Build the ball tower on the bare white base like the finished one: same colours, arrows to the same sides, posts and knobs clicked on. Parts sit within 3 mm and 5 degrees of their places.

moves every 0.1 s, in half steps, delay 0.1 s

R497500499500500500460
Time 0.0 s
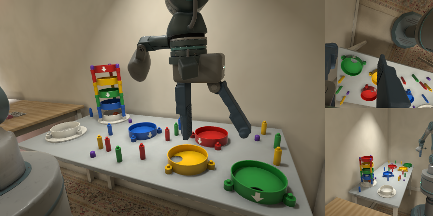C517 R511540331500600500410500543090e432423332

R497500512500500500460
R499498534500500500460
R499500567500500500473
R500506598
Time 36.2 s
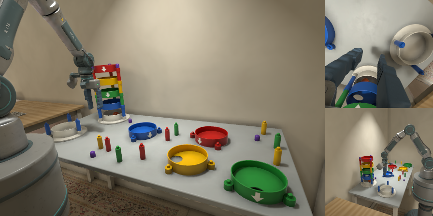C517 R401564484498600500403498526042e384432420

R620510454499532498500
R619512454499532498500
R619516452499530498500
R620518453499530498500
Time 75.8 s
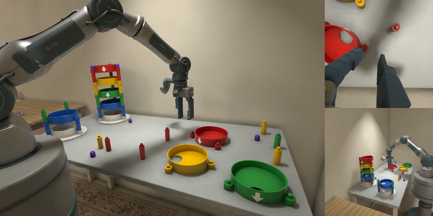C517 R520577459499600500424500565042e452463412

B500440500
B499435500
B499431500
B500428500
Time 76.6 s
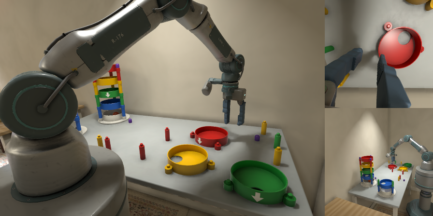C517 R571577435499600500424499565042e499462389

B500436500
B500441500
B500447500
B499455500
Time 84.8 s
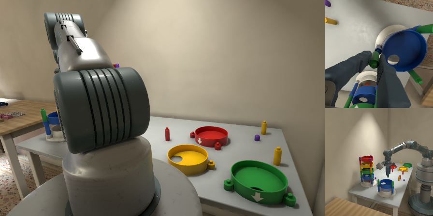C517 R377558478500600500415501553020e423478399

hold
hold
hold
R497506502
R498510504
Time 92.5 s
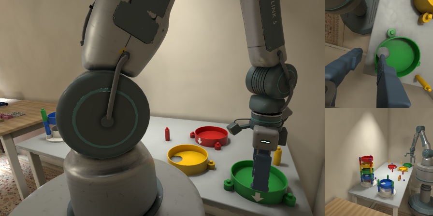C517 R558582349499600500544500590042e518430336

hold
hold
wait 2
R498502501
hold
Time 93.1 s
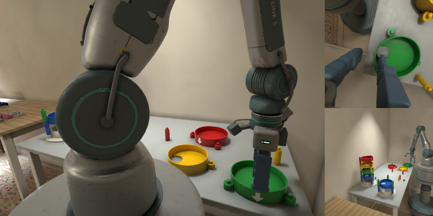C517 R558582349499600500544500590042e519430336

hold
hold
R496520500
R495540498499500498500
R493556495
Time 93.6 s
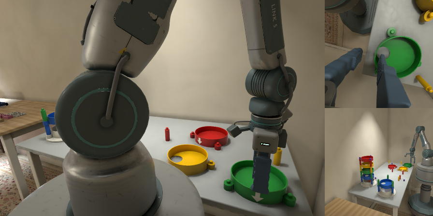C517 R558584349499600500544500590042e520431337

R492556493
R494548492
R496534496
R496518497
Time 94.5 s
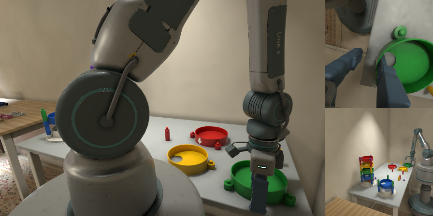C517 R557596347500600500544500590042e531439340

R498502501499500498460
R496502502499500498467
hold
hold
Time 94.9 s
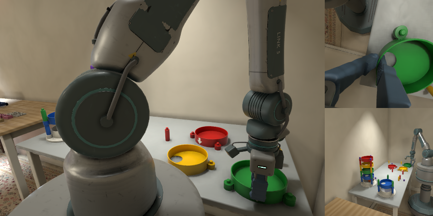C517 R557596347500600500544500590003e531439341

R497490499
R496470502500498500500
R486450516500496500500
R467434538500494500500
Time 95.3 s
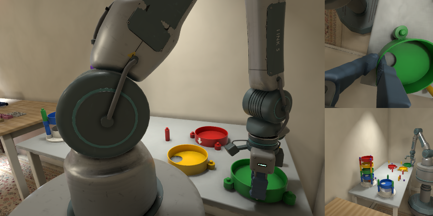C517 R557594347500600500543500590003e529437340

R448430563500492500500
R434436581500490500500
R422446591500490500500
R417452593501490502500
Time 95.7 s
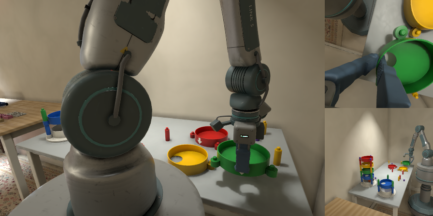C517 R548580359501600499538500592003e511428342

R414458594503490501500
R411462593503490503500
R407466592503490503500
R406468592501490502500
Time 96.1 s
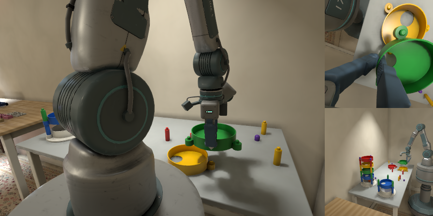C517 R531571378501600499531500595003e495423345

R405468590501490502500
R403470589503490503500
R401472586503490503500
R398474585502490501500
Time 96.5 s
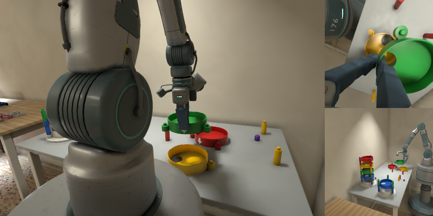C517 R512564396501600499524501597003e485422348

R396476582500488502500
R394478580503488503500
R392478577503490504500
R391478575500490502500
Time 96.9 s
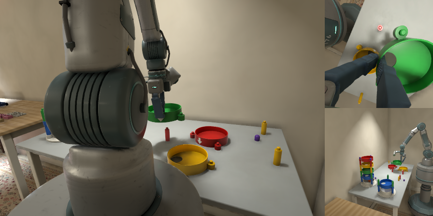C517 R491558412501600499516500599003e477422353

R388480574500490502500
R386482573502490502500
R387482568502490502500
R385482565502490502500
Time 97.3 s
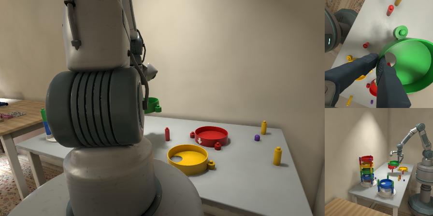C517 R469553427501600499509501600003e469425360

R382484563500490502500
R381486563500490502500
R380488560502490502500
R379488555502490502500
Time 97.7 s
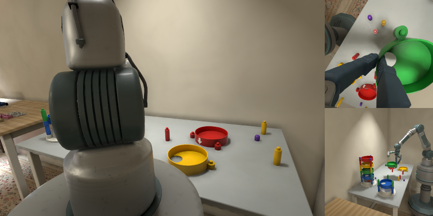C517 R446550440502600499502501600003e459430368

R378488552502490502500
R375490551502490502500
R374492549502490502500
R373492545500490502500
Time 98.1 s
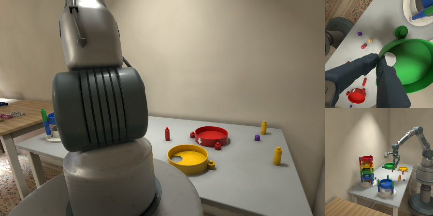C517 R421547451501600500494500600003e448437375

R375494543500490502500
R374496540502488502500
R371498537502488502500
R370500534502490502500
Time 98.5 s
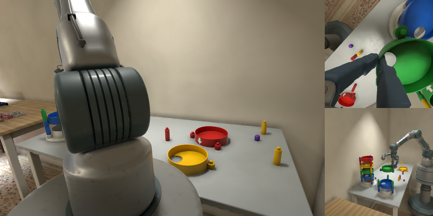C517 R395545459501600499487501599003e435448384

R376506531502490500500
R384512526502490500500
R404518522502492502500
R433522516502496502500
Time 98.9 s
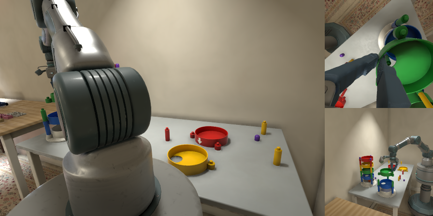C517 R370545465501600499479501598003e421466391

R463518510501498502500
hold
R493502503
hold
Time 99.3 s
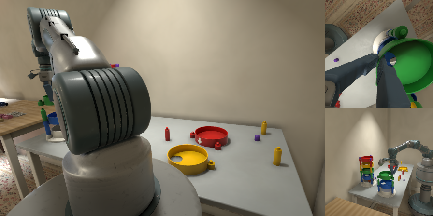C517 R361549467500600500477500597003e415476393

hold
R495504503
R498508501
R498512501502500500500
R498514501
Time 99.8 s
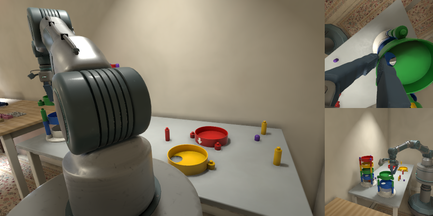C517 R361549467500600500477500597003e415476393

R496512501
R496514501502498498500
R496514501
R496512501
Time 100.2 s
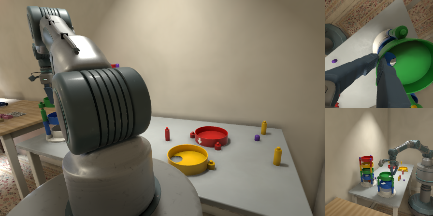C517 R362552467500600501477499597003e415475393

R496512501
R496514501
R496514501
R495514503
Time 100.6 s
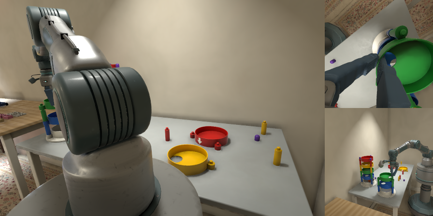C517 R361554467500600501476499597003e415475393

R495512503500500500500
R496516501
R498520502
R496502501500500500500
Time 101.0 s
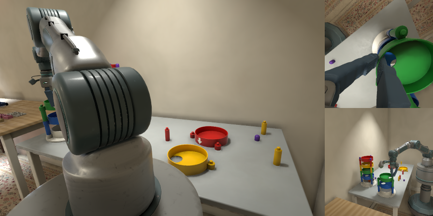C517 R361555467500600501476499597003e415476393

hold
hold
R498502502
hold
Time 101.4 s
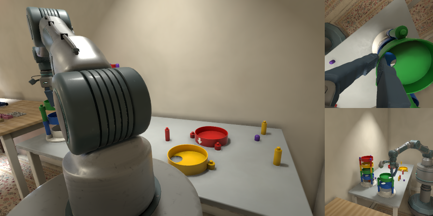C517 R361555467500600501476499597003e415476393

hold
R495502503500500500536
hold
hold
hold
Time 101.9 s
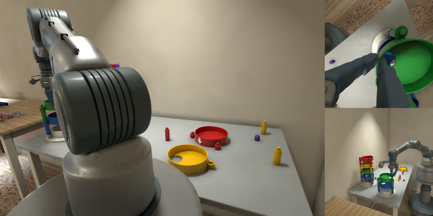C517 R361555467500600501476499597012e415476393

hold
hold
hold
R496484501498500500500
R497462503496500499500
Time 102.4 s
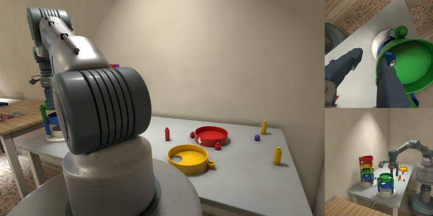C517 R361555467500600501476499597042e415476393

R499446506
R503442503498498500500
R531454499500494500500
R565468496500488500500
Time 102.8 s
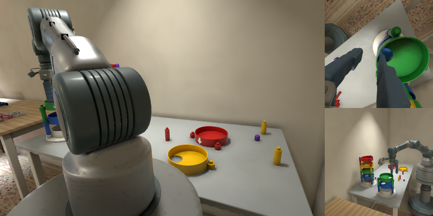C517 R362545467500600499476501597042e416476393

R599484493500484500500
R617494490500480500500
R625502490501480498500
R625504490499480497500
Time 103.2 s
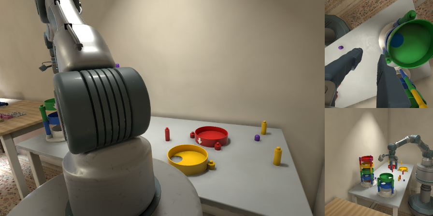C517 R381541466499600500465500594042e428458389

R625506490499480497500
R626508489498480499500
R626510489500480500500
R626512491501480498500
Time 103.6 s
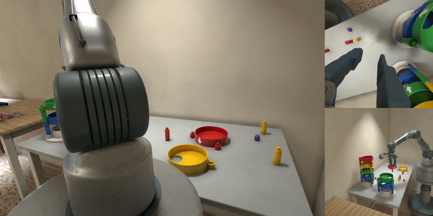C517 R407541464500600500452500588042e442446384

R624512490499480497500
R625512490499480497500
R626514490499480497500
R626514489500480497500
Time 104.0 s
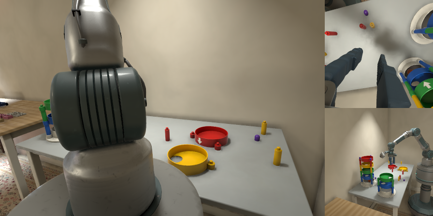C517 R434543462500600500439500580042e454439381

R625514489500480497500
R625516488501480498500
R626516490500480500500
R626516491499480499500
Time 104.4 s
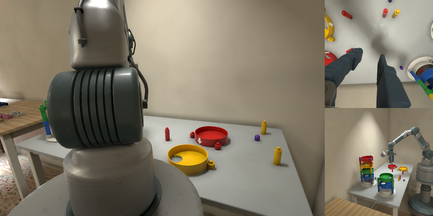C517 R461546460500600500428500570042e466436378

R625518491500480497500
R624518489500480497500
R625518488500480497500
R626518490499480498500
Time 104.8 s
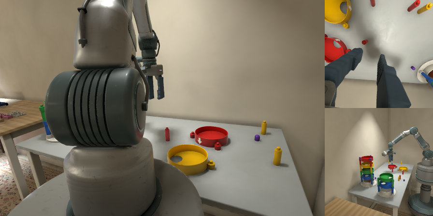C517 R487549458500600500419500558042e477436378

R624520491499480498500
R624520491501480497500
R625520489501480497500
R625520489501480497500
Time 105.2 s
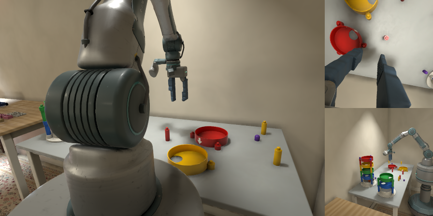C517 R514553456500600500411500546042e489438380

R625520489499480498500
R624522490499480498500
R624524488499480498500
R623524489501480497500
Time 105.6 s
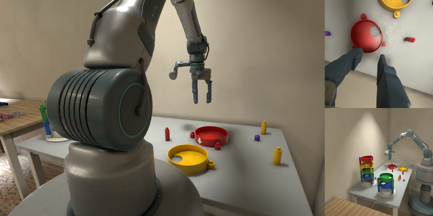C517 R540557454499600500405500532042e502444382

R624524489501480498500
R624524490501480498500
R623528489500480498500
R622528489500480498500
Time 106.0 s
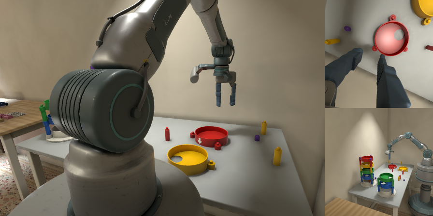C517 R567562451499600500402499518042e516453383

R622530488500480498500
R621532489500480498500
R612536490500482498500
R600540490500484498500
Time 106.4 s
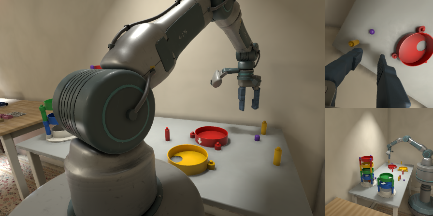C517 R593568449499600500400499503042e531468385

R570536494502486496500
R540532495502490496500
R512518499
R502508498
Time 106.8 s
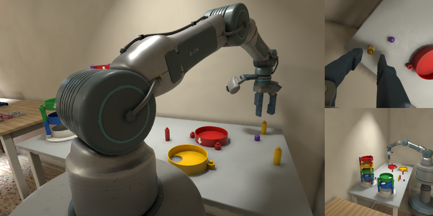C517 R609576448500600500400500492042e540483386

hold
hold
R500520500498500500500
R504542500
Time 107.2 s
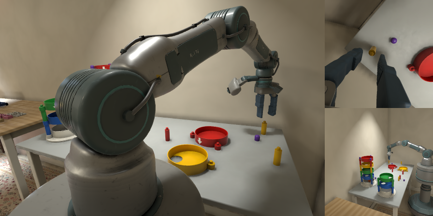C517 R610577448501600500400501492042e541484386

R506564500
R506564498
R502554496
R500536498
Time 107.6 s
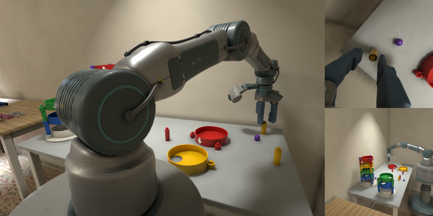C517 R612588449500600499400500492042e543494387

R498518498
R496506498
hold
hold
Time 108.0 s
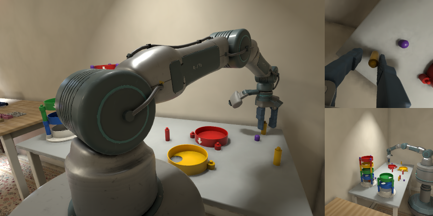C517 R613593449500600499400500492042e544498388

R494500498500500500460
R494500498500500500460
R494500496500500500460
R496500496500500500461
hold
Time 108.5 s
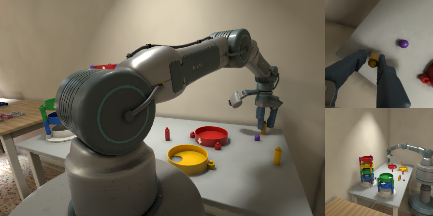C517 R612593449500600499400500492021e544497388

hold
R492498497
R486486499
R476472500
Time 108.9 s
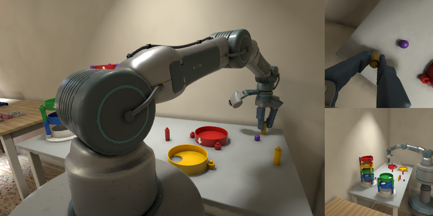C517 R613593449500600499400500492020e544498388

R445462506502500500500
R413460509
R387458513500498500500
R378460516
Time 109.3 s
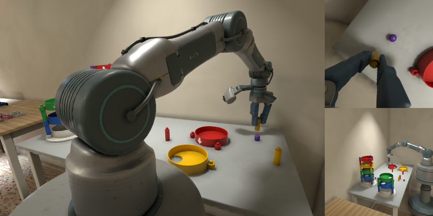C517 R603586450500600500400500492020e538484388

R374464517498496502500
R374464516
R374466516500498502500
R374466517500498502500
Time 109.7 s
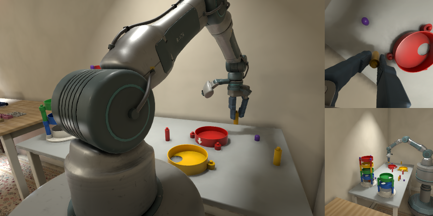C517 R578578454500600500401500490020e524466389

R374468517500496502500
R373468518
R371470517500498502500
R371470517500498502500
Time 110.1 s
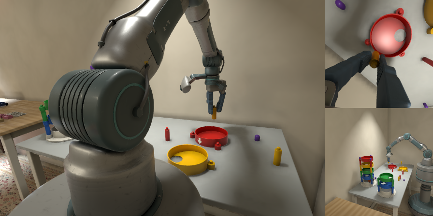C517 R552571457500600500401500488020e510454388

R373472517500496502500
R375474518
R381480516
R391484515500498500500
